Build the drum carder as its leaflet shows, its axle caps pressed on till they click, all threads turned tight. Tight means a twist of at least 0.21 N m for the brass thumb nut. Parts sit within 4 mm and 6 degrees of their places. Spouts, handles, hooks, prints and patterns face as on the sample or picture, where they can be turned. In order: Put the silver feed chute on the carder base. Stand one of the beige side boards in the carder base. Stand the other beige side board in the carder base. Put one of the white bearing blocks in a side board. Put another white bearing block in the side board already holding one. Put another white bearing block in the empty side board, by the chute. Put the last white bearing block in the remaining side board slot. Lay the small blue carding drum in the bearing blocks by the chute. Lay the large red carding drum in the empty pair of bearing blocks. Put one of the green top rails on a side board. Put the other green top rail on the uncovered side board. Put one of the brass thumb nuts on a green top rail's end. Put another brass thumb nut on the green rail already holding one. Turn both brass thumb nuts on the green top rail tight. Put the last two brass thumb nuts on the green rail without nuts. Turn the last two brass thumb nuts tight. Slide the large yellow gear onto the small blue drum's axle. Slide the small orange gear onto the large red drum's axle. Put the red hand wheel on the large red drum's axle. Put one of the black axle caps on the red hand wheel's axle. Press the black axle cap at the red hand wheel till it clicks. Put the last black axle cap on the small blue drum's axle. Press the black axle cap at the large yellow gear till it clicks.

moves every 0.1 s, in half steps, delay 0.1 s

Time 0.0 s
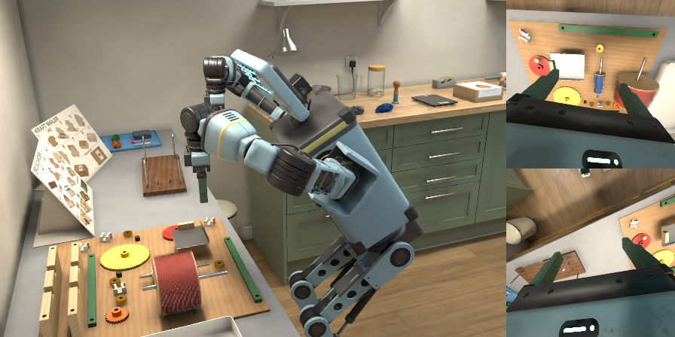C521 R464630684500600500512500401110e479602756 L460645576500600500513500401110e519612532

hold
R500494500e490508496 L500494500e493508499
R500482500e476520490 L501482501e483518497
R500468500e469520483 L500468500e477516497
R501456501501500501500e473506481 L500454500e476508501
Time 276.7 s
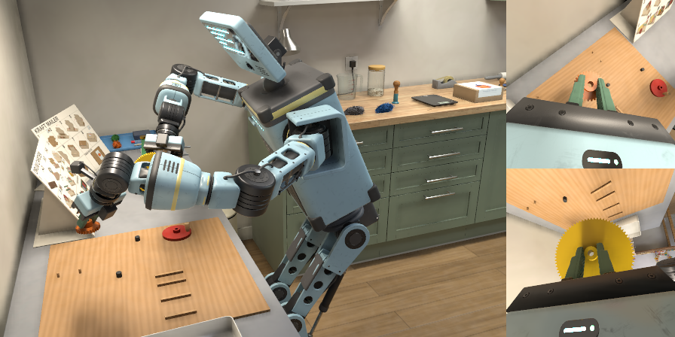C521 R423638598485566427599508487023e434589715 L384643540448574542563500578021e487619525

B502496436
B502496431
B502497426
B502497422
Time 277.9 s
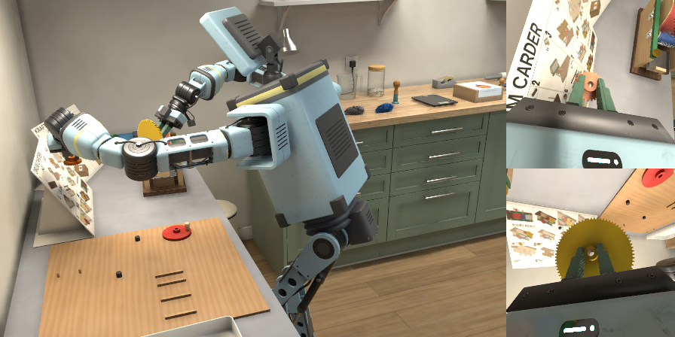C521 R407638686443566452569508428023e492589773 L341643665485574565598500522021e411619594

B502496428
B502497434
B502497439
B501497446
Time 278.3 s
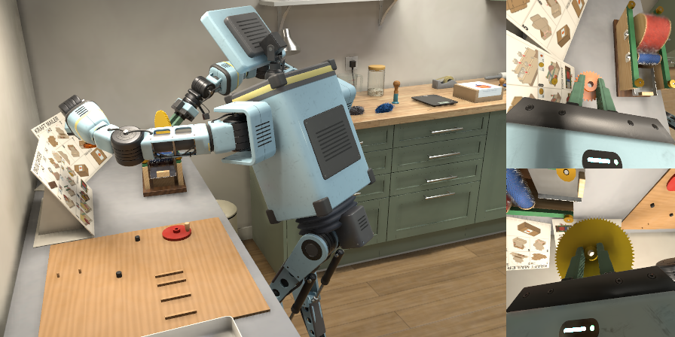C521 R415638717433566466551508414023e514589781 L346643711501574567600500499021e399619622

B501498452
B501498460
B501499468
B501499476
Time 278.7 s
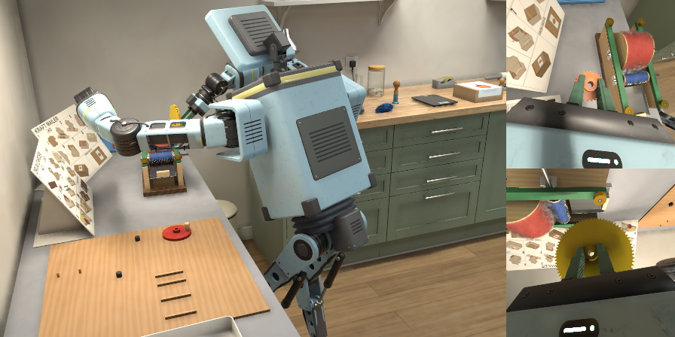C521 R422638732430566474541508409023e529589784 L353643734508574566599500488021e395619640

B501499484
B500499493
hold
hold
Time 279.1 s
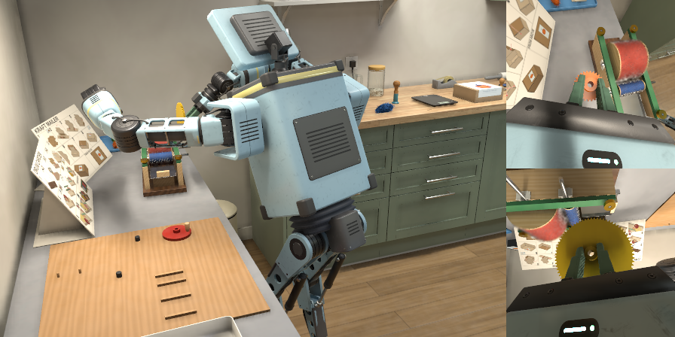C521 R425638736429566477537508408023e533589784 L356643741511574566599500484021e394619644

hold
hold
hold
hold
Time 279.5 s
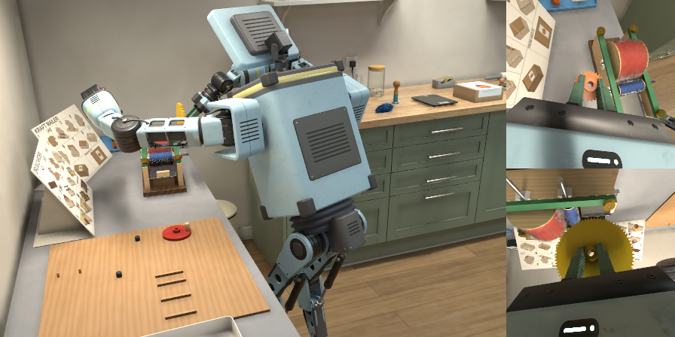C521 R425638736429566477537508408023e532589784 L356643741511574566599500484021e394619644

hold
R513520513500502500500
R525542526500504500500
R537562537500506500500
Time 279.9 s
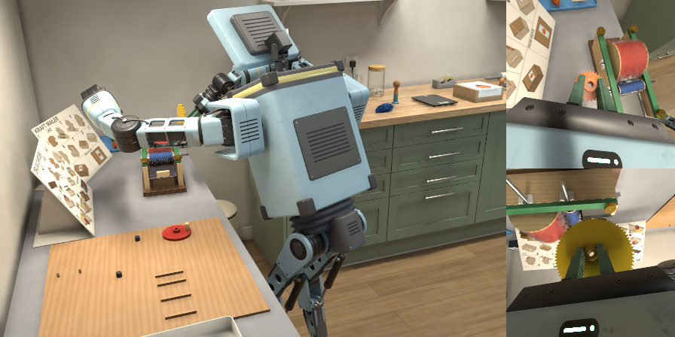C521 R428644740428566478536508407023e535591786 L356643741511574566599500484021e394619644

R541570541500508500500
R544578544500510500500
R542578543500508500500
R541580538500508500500
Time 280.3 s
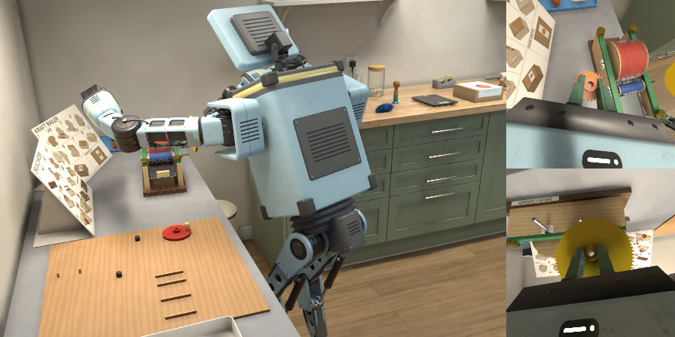C521 R438661749427566483530508405023e542600792 L356643741511574566599500484021e394619644

R532582533500508500500
R506576520500508500500
R480566508500508500500
R467542498500506500500
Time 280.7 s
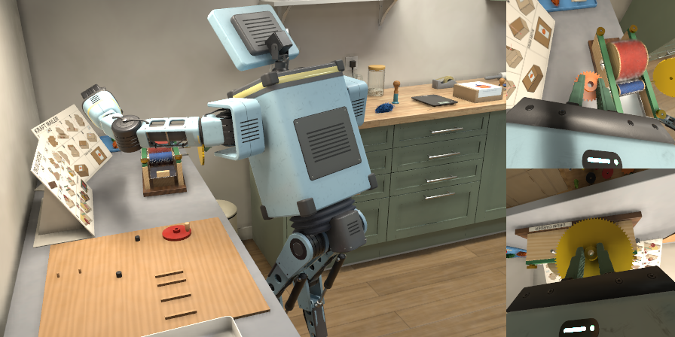C521 R438675752427567486525508403023e544613795 L356643741511574566599500484021e394619644

R466520494500504500500
R472504494
R477500494
R484498496
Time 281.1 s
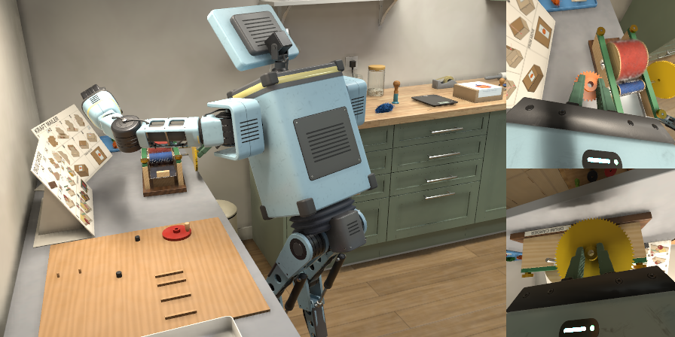C521 R432678751427567488523508403023e538616792 L356643741511574566599500484021e394619644

R493498499
hold
hold
R494498497500500503500
R492498494
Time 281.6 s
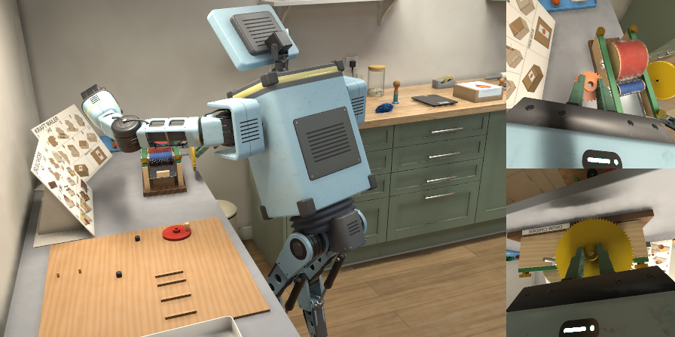C521 R431677751426567488523508403023e537616792 L356643741511574566599500484021e394619644

R492498494
R492498497
R490498499
R490500499
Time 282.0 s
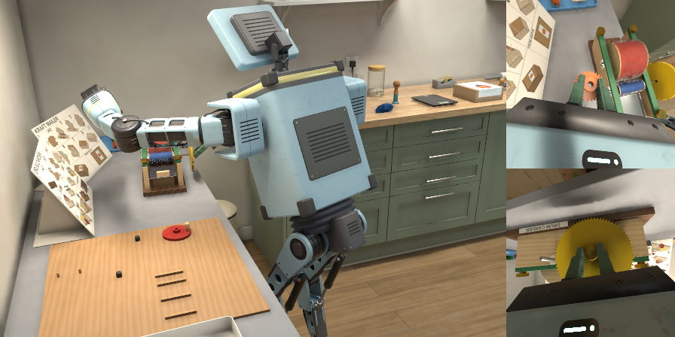C521 R429677750426566488523508403023e535617791 L356643741511574566599500484021e394619644

R490500499
R492500497
R494498497
hold
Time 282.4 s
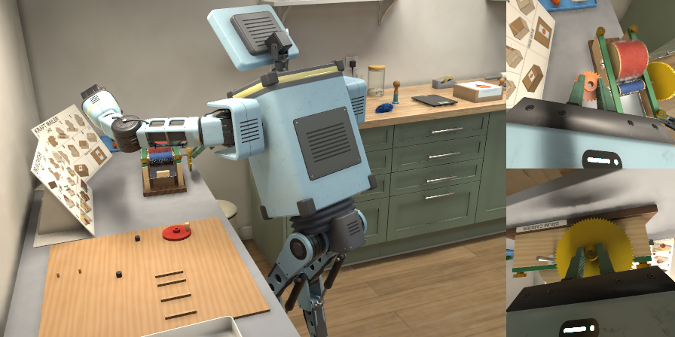C521 R427677749426566488523508403023e534617790 L356643741511574566599500484021e394619644

hold
hold
R489498497
R477498494
R475498494
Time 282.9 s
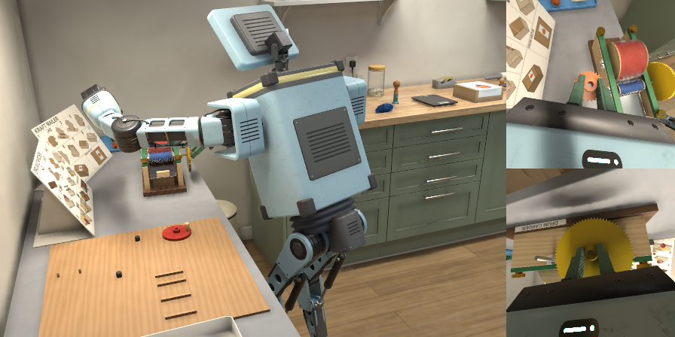C521 R425677749426566488523508403023e531616788 L356643741511574566599500484021e394619644

R479498496
R484498496
R489498497
hold
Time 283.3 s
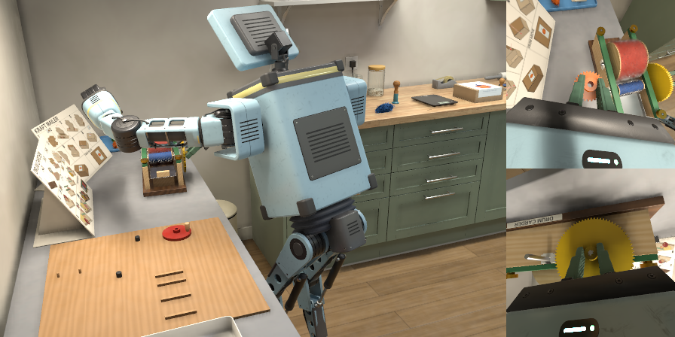C521 R421677748426566488523508403023e528616786 L356643741511574566599500484021e394619644

R497498500
hold
hold
R500500500500500500513
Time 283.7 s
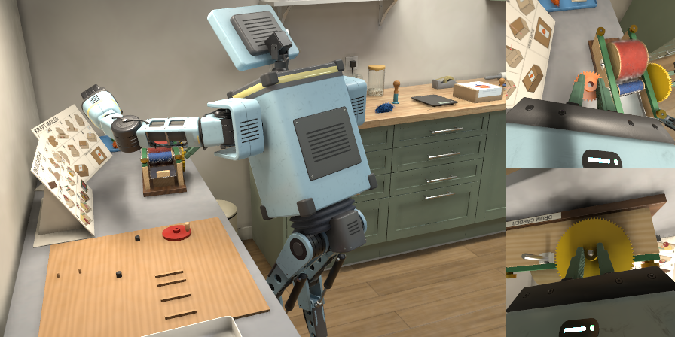C521 R421677748426566488523508403023e528616786 L356643741511574566599500484021e394619644

hold
hold
hold
R504500501
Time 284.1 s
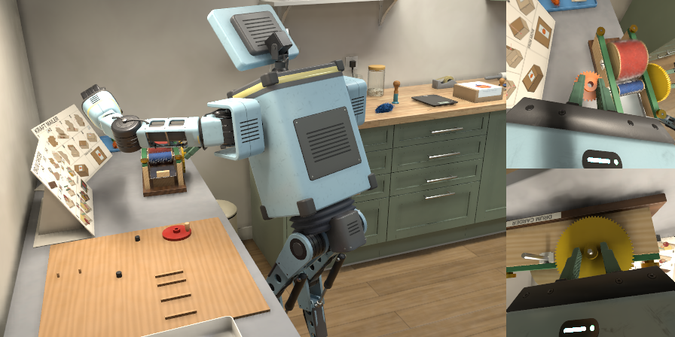C521 R420677748426566488523508403036e528616786 L356643741511574566599500484021e394619644

R521500504
R540498512499504499493e532494521
R552488524492514497500
R555474536486524494500 L503496500500500503500
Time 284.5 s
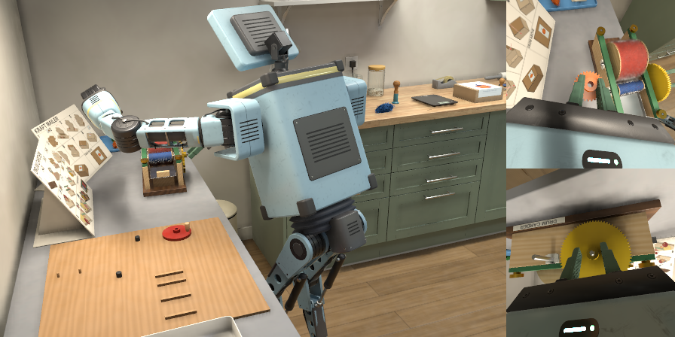C521 R428676750426567489519505402029e534616790 L356643741511574566599500484021e394619644

R545458546483530494500 L516478507499502513500
R532446553482532496500 L530462516497504523500
R524438555480532494500 L552468527497506531500
R519436557480532494500 L570488534496506535500
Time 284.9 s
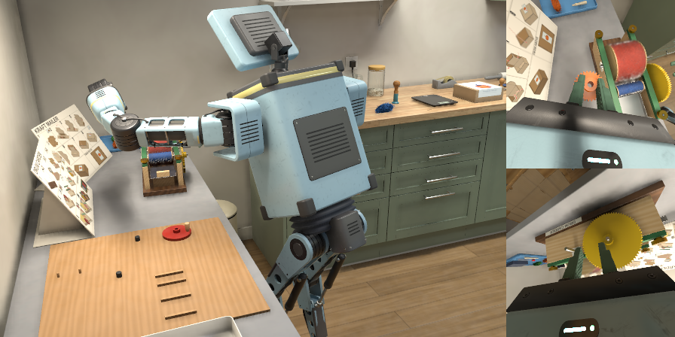C521 R436664763428569498493490401029e544611795 L364637745499577564596518480021e394617642

R515436555482532496500 L580506539493508535500
R514436557483534497500 L582514540493508535500
R512436555482534498500e521462502 L583520542491508534500
R514434557482534498500e520462500 L582522540490508535500
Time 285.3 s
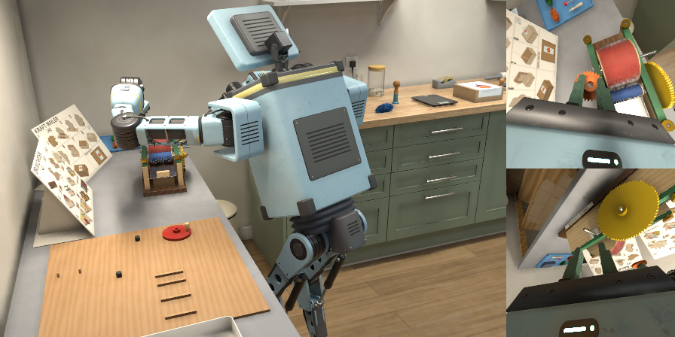C521 R438652774430571505471478407029e550603796 L380640753484578561589538474021e394616645

R514434557482534498500 L583522539488506534500
R514436557483534500500 L583524539487506532500
R512436555484534501500 L583522542486508534500
R514436557484534501500 L582522540486508534500
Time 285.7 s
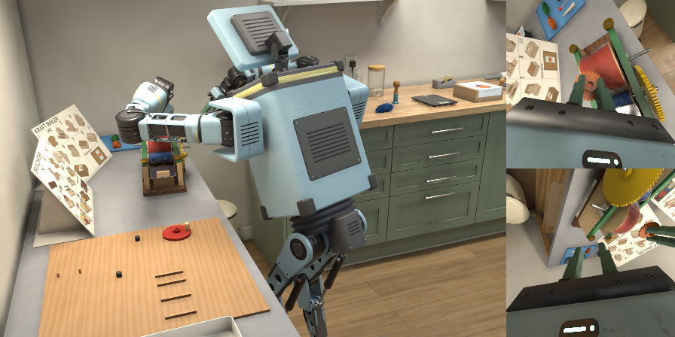C521 R441638786432572514449467421029e554597796 L398645761468577555575556465021e396615658

R514434557483534503500 L583520539484506532500e528482585
R514434554483536503500 L583520539481506532500
R514434554484536504500 L583520539481506532500
R514440554486534503500 L583524539480506531500
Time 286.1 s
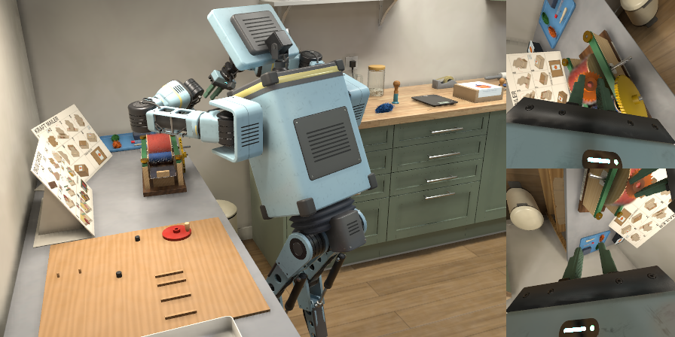C521 R444624798436573522431457441029e556591795 L416649770452574547558567454021e404612677

R512444550487530504500 L583524539480506531500
R508452540486530506500 L582528537479504530500
R506472523469546514500 L578536533477504528500
R501490507448566524500 L571544532477504528500
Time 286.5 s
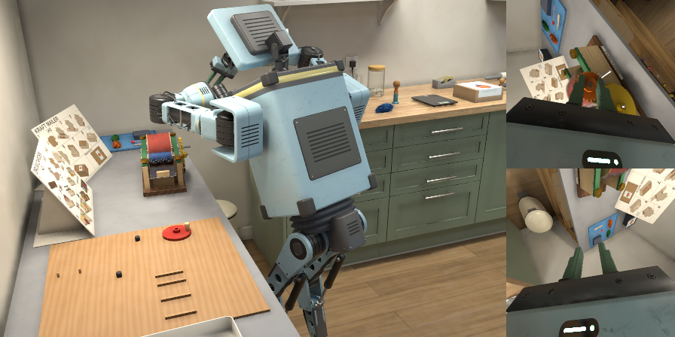C521 R446614806439574527421443477029e556588794 L435657778436568537538569439021e418611697

R500500500438576531500e500498500 L556560526476504527500
R500502500435580531500 L539572517476504527500e576508557
R500500500435580531500 L507576504474504525500e556512540
R499500499436578529500 L479568496476502524500e535522521
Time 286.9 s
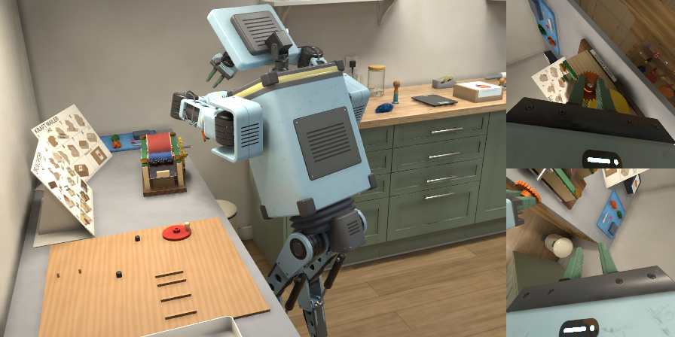C521 R446614806439574528438433542029e556588794 L441670781425560528525564427021e434614710

R499500499436578529500 L462552490479502518500
R499498499435578531500 L460530488486502511500
R500504500435578531500 L466516488491500506500
R500500500436580529500 L475504494
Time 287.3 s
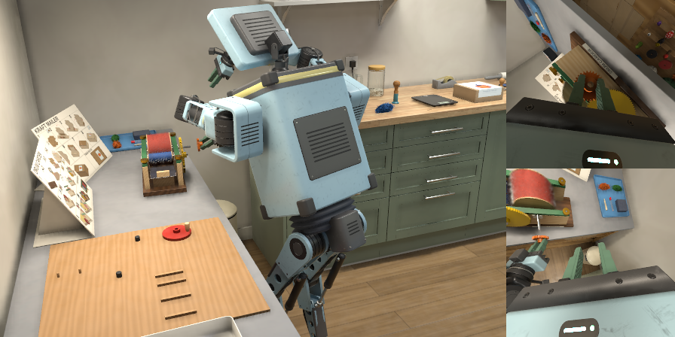C521 R446614806439574527491459591029e555590794 L433678779420556522518557420021e435618710

R500498500436580529500 L484500498
R499500499440574528500 L492500497
R500502500462546518500
hold
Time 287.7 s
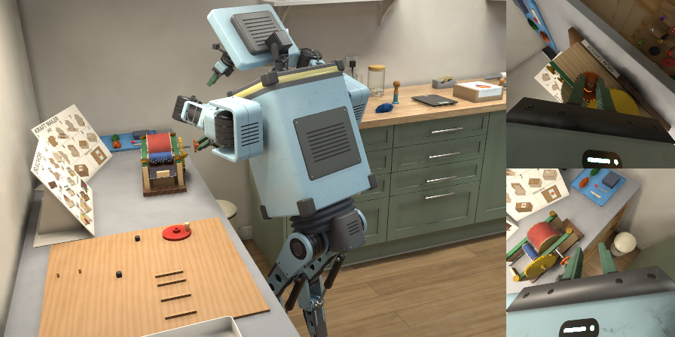C521 R446614806439574527541500591029e555591795 L431678778420555522518557420021e433617709

R500500500499502501500
hold
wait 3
L493500499
L487500496
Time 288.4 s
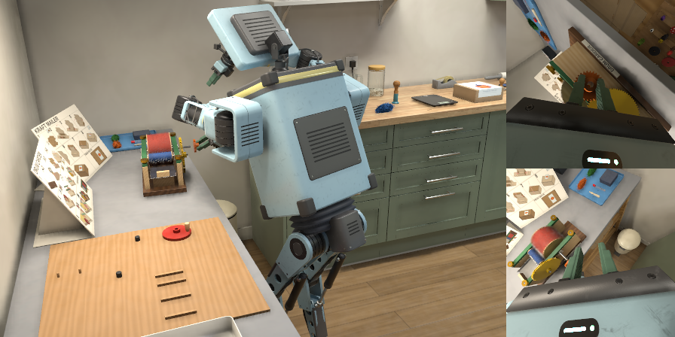C521 R446614806439574527541501591029e555591795 L431678779420555522518557420021e433617709

L484500496
L489500497
L490500499
L490500499
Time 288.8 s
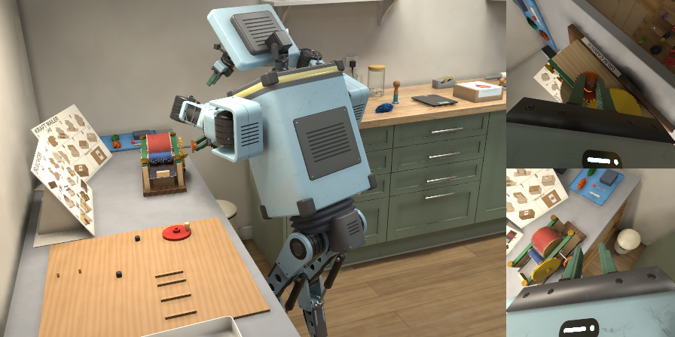C521 R446614806439574527541501591029e555591795 L428678778420556522518557420021e431617708

L489498497
L490498496
L493498499
L497498500499500501500
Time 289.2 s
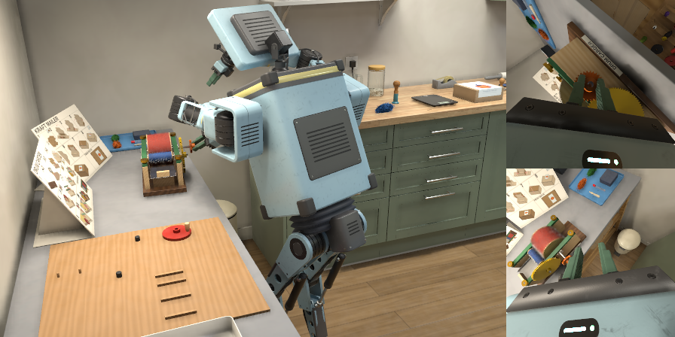C521 R446614806439574527541501591029e555591795 L426678777420556522518557420021e430617707

hold
hold
L486498497
L470498493
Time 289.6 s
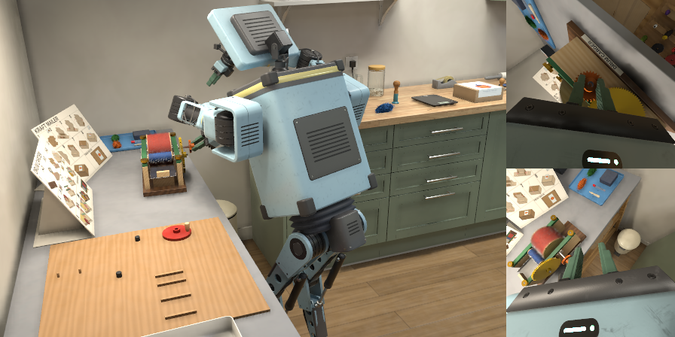C521 R446614806439574527541501591029e555591795 L426678777420556521518557420021e429617707

L463498491
L466498491
L473498493
L477498494
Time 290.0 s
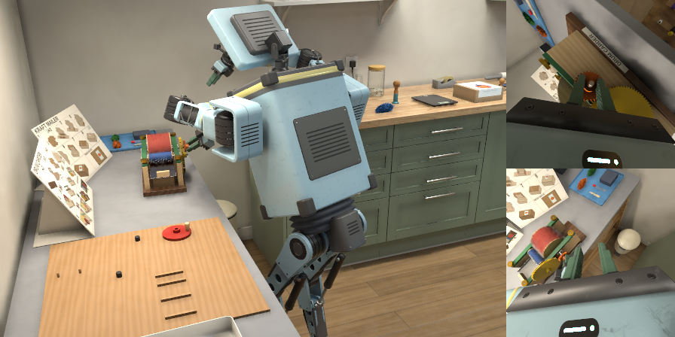C521 R445614806439574527541501591029e555591795 L418678775420556521518557420021e425616703

L482498496
L486498497
hold
L499498499
